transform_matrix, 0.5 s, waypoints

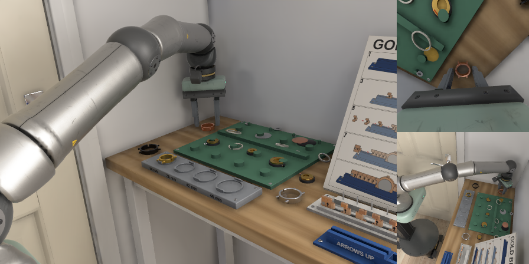R 703 275 15, 0 0 -100, -66 75 0, 45. Camera -36 -548 404, 61 71 -35, 73 -67 -9
matrix: -0.754 -0.656 -0.003 0.703 -0.656 0.754 -0.001 0.275 0.003 0.001 -1.000 0.015; gripper: 0.045

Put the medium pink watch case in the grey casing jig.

matrix: -0.754 -0.656 -0.002 0.703 -0.656 0.754 -0.001 0.275 0.002 0.001 -1.000 0.010; gripper: 0.033
